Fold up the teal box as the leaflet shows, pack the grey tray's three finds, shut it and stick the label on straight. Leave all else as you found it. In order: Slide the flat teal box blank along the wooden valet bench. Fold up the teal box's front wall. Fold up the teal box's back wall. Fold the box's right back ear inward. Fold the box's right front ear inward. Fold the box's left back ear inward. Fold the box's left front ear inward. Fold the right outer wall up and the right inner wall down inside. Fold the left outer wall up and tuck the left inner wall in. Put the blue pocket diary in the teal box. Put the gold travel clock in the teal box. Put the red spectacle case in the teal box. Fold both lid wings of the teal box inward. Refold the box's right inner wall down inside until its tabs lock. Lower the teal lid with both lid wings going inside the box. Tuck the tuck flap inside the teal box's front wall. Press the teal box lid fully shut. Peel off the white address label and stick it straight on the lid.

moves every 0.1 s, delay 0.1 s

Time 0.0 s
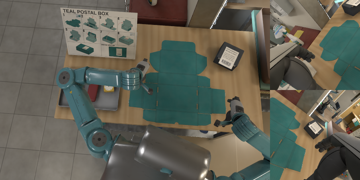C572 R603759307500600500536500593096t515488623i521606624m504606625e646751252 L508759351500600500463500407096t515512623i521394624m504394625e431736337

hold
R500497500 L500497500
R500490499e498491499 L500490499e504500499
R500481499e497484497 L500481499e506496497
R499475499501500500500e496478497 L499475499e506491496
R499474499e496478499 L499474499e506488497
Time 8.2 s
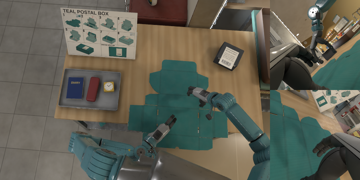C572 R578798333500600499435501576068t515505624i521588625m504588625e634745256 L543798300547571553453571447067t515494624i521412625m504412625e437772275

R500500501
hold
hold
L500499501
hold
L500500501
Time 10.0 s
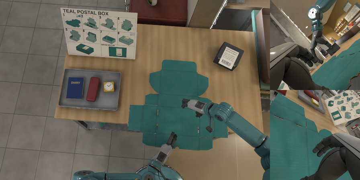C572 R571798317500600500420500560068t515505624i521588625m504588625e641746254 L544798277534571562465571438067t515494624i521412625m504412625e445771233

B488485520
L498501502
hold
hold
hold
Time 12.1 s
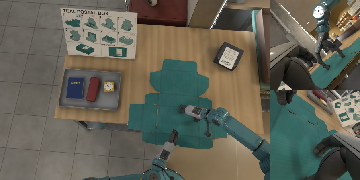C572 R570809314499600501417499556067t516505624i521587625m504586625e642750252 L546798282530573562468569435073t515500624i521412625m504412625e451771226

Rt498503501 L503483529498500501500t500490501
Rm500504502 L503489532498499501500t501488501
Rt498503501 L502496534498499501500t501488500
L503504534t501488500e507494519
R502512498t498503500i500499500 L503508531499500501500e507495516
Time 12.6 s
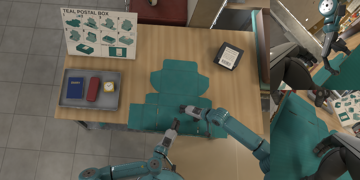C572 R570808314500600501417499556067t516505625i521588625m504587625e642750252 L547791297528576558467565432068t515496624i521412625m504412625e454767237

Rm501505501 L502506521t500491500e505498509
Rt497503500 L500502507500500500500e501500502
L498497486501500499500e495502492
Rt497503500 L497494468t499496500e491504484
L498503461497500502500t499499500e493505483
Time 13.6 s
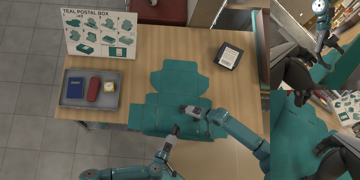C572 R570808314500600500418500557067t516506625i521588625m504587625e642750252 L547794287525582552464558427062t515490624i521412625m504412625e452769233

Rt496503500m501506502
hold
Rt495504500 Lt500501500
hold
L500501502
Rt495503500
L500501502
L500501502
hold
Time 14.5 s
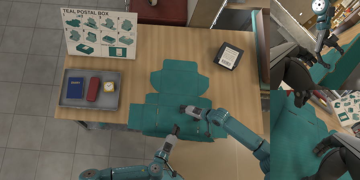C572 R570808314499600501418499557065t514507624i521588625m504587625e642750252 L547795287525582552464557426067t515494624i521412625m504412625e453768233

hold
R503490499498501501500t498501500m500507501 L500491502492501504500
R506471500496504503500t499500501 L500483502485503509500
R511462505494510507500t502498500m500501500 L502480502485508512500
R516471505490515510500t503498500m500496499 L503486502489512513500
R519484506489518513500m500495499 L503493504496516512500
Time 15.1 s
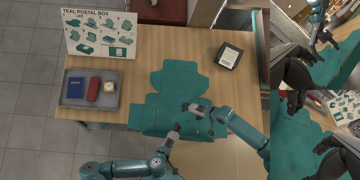C572 R574798314493600495424498565068t513507624i521588625m504593626e647746251 L547789287517592535452539421067t515494624i521412625m504412625e454762245

R520492507489519513500t502499500m500496499 L504498506501519511500
R520496507489519513500 L504501506503520510500
R520497507489518513500 L504502506504520510500e495478518
R520498506489518513500e512500490 L504502506504519510500
R521497506489519513500 L504502507504519510500
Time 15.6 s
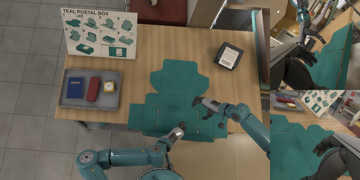C572 R582794317468593483448498585067t515506624i521588625m504588625e652748246 L548788289510594533424529441067t515494624i521412625m504412625e452753253

R520497506489519513500 L504501506503520510500
R519498506489519513500 L503502506503520510500
R519498506489519513500 L503502507504520509500
R519498505489518513500 L504502506504520509500
R520498504489518513500 L504504506504519510500
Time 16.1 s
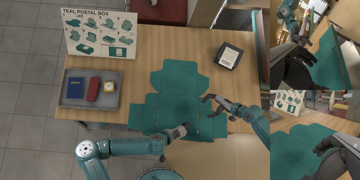C572 R591791320440578481479507598067t515506624i521588625m504588625e658748241 L550789293506593537405516474067t515494624i521412625m504412625e452742261

R520498505489519513500 L504509505505519510500
R519498505489519513500 L503522502505516508500
R519498504489519513500 L502534498505511505500
R518498504489518513500 L501538496504506502500
R518498504489518512500 L500533496503502501500
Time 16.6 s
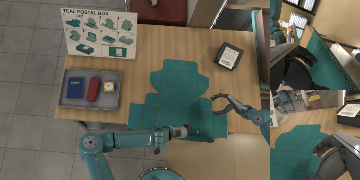C572 R602789323417556493511528595067t515506624i521588625m504588625e663749234 L552800295505589545400502506067t515494624i521412625m504412625e457739265

R518501505489519512500 L500523496
R517506505490518512500 L500515497
R510522507492514510500 L500510499
R502535509494509507500 L500509499
R486528509497502503500e482512511 L499508500
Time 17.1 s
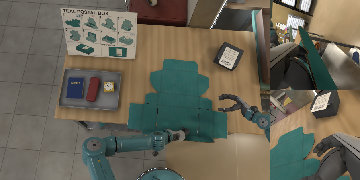C572 R609792326409539510529547583067t515506624i521588625m504588625e663751231 L552808293505588547400502507066t515494624i520413625m504412625e458744263

R474511507499496501500e484505515
R468501506500492500500 Li501499500
R467500506500491499500
R467501506500491499500
R467500506500492500500
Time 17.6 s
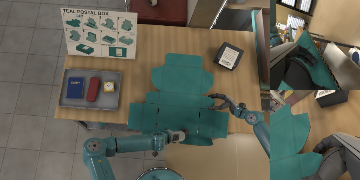C572 R597799330407536503522550583067t515506624i521588625m504588625e653755238 L552810293505588546400502507066t515494624i521413625m504412625e458745263

R469496502500493500500
R474492498500494500500 L499500501
R485493498 L499490505501500500500e499491505
L500479510
L499479518503500500500
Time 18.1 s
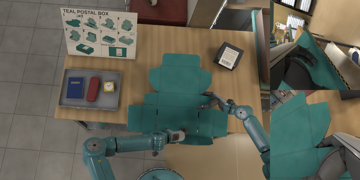C572 R582797330407536492513551585067t515506624i521588625m504588625e646756244 L551807295505588547400502507067t515494624i521412625m504412625e458742265

L497486525505500500500
R500500500 L496491529506500499500
L496495529506500499500
L497504522505500499500
L497515514504500500500
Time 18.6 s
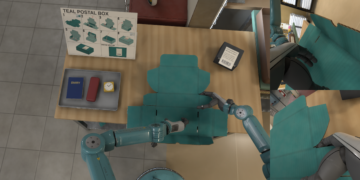C572 R582797330407536492513550585067t515506624i521588625m504588625e646756244 L550801307505584554400502507067t515494624i521412625m504412625e458738267

L498524505
Ri501500501 L499527500i500501500
L498524499
R500498502501500500500 Li502499501
Ri502496500 Li502499501
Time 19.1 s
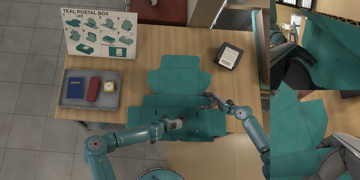C572 R582797329407536492513551585069t515506624i520591626m504588625e646756244 L550809311507581558400504507067t512495624i518413625m504412625e459743265

Ri502495500 Lt504499501i504498501
R501498502502499499500 Li505498501
R501497499508493498500i503495500 Lt505499501i506498501
R501496495514487496500i503495500 Lt506499500
R501496492516483495500i503494500 Li507497500
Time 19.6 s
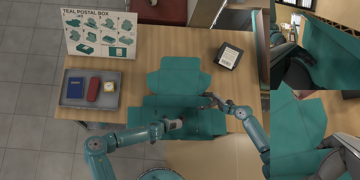C572 R582797329409539489508545589068t515506624i520590625m504588625e646756244 L550809311507581558400504507067t513495625i518414626m504412625e459743265

R501496490517483495500 Lt503498500i504499500m500501500
R501497489518483497500 Lt502492500i503503500m500503500
R502498486519484500500i502494500 Lt502493500m500502500
R502499484519484502500 Lt502495500i503502500
R503500481518485503500 Li503501501
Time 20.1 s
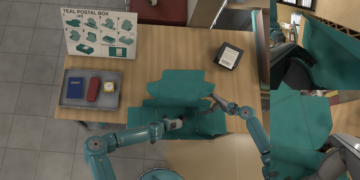C572 R584796324415548479486519597067t515506624i522588625m504588625e646758241 L550809311507581558400504507064t513493624i518414625m504414625e459744265

R501500477512490502500 Lt503498501i503500501m500499500
R499500473505495501500e515505479 Lt503499501
R498502472501498501500e517503478
R498506474i500495500 Lt503500500i504499500
R498507483m500498500
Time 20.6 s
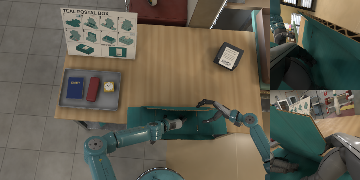C572 R584795311417550476472499596067t515506624i523586625m504590625e652762231 L550809311507581558400504507064t512493624i517414626m504413625e459743264

R499505495i499498500m500496500
R501501514499501500500i499499500 Lt503501500
R502499530498504499500i499500500m500494500
R502502536492507498500i499503500 Lm500499500
R500507532486510497500m500499500
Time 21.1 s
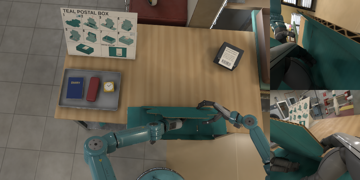C572 R585795314416550478474500597065t515506624i522584625m504587625e650762234 L550809311507581558400504507064t512493624i517414625m504413625e459744264

R500509525483513497500i499502500m500501500
R503509520483514497500i499501500m500502500
R515508514485513498500
R527507508490512499500
R537504500498510499500
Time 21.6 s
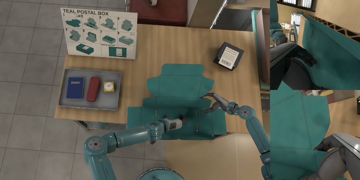C572 R588799327414547483497529596067t515506624i521588625m504587625e648757242 L550809311507581558400504507064t512493624i517414625m504412625e459744264

R541502494504507499500i501500500
R543500492507505500500e524499477
R541499493507504500500
R526499496505503500500
hold
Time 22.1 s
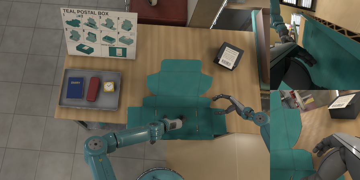C572 R607799325413549496508522597067t515506624i521588625m504588625e657756233 L550809311507581558400504507064t512493624i517414625m504412625e459744265

R501501501
hold
R499502501501499500500t500497500i500502500m500503500
R492511500509496499500t500492500i500508500m500508500
R484520498517493499500t500487500i500513500m500513500
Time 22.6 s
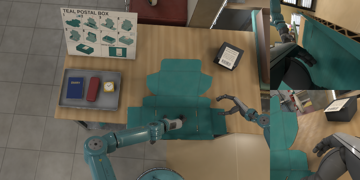C572 R609799325413549498508518598069t515505624i521589625m504589625e656758231 L550809311507581558400504507065t512493624i517414625m504412625e459744265

R472517495516494499500t500485499i500513500m500516500
R466508490509497500500t500489498
R473499478i500505499
R483493467
R481488467t500499500i500501500
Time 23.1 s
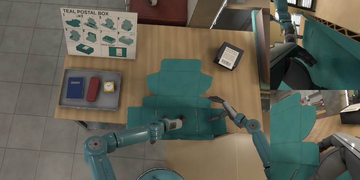C572 R597804320413550501502500600096t515489623i522605624m504606625e652765226 L550809311507581558400504507065t512493624i517414625m504412625e459744265

R471486475500499500500
R461490486e507492503
R457496495e496497513
R456502503e484506516
R459506508
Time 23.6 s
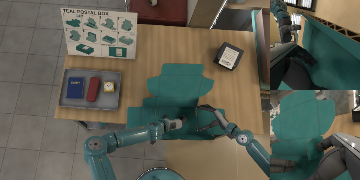C572 R579800308414550501501500600096t515488623i521605624m504606625e656763224 L550809311507581558400504507065t512493624i517414625m504412625e459744264

R474505507
R494503504
R518501501
R536500499
R545500498
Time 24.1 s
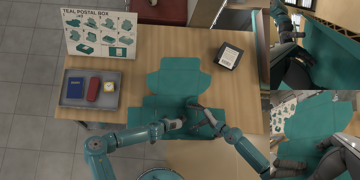C572 R575801310414550501501500600096t515488623i521605625m504606625e655763225 L550809311507581558400504507065t512493624i517414625m504412625e459744265

R545501497
R544503495
R544504493
R543505491
R539507488
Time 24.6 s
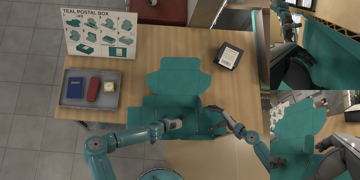C572 R598802307413550501501500600096t515488623i521605625m504606625e662762215 L550809311507581558400504507065t512493624i517414625m504412625e459744265

R524510477
R507512468
R484509475
R469504492e499501500
R470498513e495500519
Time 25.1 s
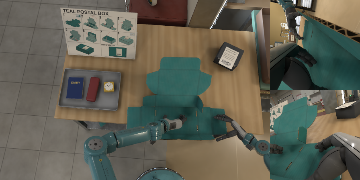C572 R602806295414550501501500600096t515488623i521605625m504606625e664762206 L550809311507581558400504507065t512493624i517414625m504412625e459744265

R479492529
R477489532
R468490526
R461494516
R458499507
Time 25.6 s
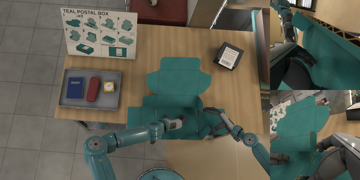C572 R590802307413550500500500600096t514487623i521604625m504606625e660762218 L550809311507581558400504507065t512493624i517414625m504412625e459743264

R457503497t502501500
R459505492t502502501
R474505493
hold
hold
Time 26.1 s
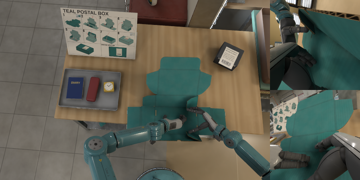C572 R570803306413550501501500600096t516489623i521604625m504606625e653765224 L550809311507581558400504507065t512493624i517414625m504412625e459743264

Rt500499500
hold
hold
R501501502
R501502503t499499499
hold
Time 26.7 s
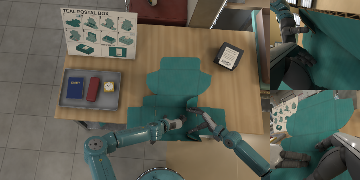C572 R570803306413550501501500600096t516488623i521604625m504606625e653765224 L550809311507581558400504507065t512493624i517414625m504412625e459743264

R500501501
Rt499499500
Rm500501500
R500500500500501500500
R499501498500502500500m500502500 L498511498499502502500
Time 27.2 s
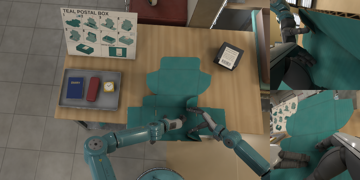C572 R570803306414550501501500600096t515488623i521604625m504606625e653765224 L550809311507581558400504507065t512493624i517414625m504412625e459743264

R499501497500503500500 L498511497499503502500
R499501497500504500500 L498511497498503502500
R500500498500504500500m499501500 L498511497498504502500
R500501497500503500500 L498510497498504502500
R500501498500502500500m499500500 L498510497498503502500
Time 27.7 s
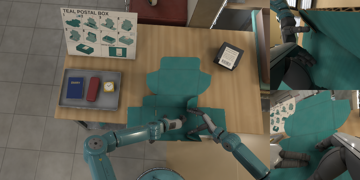C572 R570803305414550506506500600096t515488623i521604625m504607625e651769220 L550809311510581558401504511065t512493624i517414625m504412625e459742265

hold
Rm500499500
hold
Rm501500500
Rm501500500
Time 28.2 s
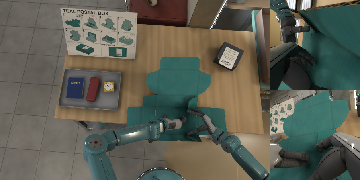C572 R570803304414550507508500600096t515488623i521604625m503606625e650770218 L550809311510581558401504513066t512494624i517413625m504412625e459740266

hold
R499500501
hold
hold
Rt501500500
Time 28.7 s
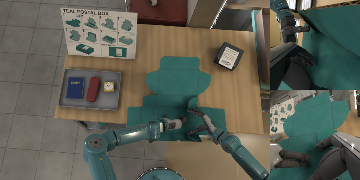C572 R570803304414550507508500600096t515487623i521604625m504606625e650770218 L550809311510581558401504513066t512494624i517413625m504412625e459740266

hold
R500497501t500503501i500497501m500497500 L498507497i503499500
R506479502t499508501i500491501m500492500e510494501 L497490497497500501500t503505501i503495501m500496500
R511462503502498498500t499513501i500488501m500489500 L494472497495498499500t503513501i502487501m500488501
R509462505507491492500t500513501i500490500m500489500 L486464500491493493500t501517499i502486500m500483500
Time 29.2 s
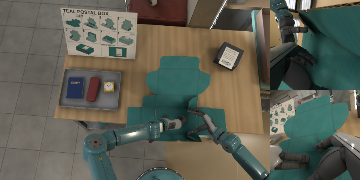C572 R571797305414551507508500600091t515493624i521598626m504601625e654768218 L549806310510583556401504512071t514496625i520410626m504410625e457736267

R502473506511483487500t500511500i500491499m500488500 L477472500486488488500t500514498m500486500
R497484507513480485500t500511500i500491500m500488500 L472482502483485486500i501494498m500492499
R496489508514480485500t500511500i500490500m500488500 L472488502483485486500
R496490506514480484500t500511500i500489500m500488500 L472490501483485485500
R496490506514480484500t500510500i500489500m500488500 L472491501483485485500e481481490
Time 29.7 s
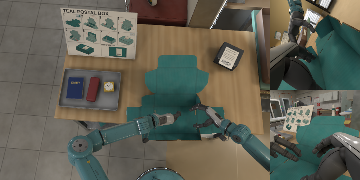C572 R572787307426567497480482596060t515509625i521584626m504584626e659756230 L538795310517591538403523489096t515512623i521398625m504394625e446730262

R495493505513482486500t500509500i500488500m500488500 L475493502484487487500
R496496504512484488500t500509500i500494500m500494500 L479495501486488489500
R495499503511484488500t500503500i500494500m500495500 L479496502487488489500
R493501503512482486500t500504500 L477497503485486487500
R493505503514481484500t500503499i500496499m500498499 L473497506483485486500
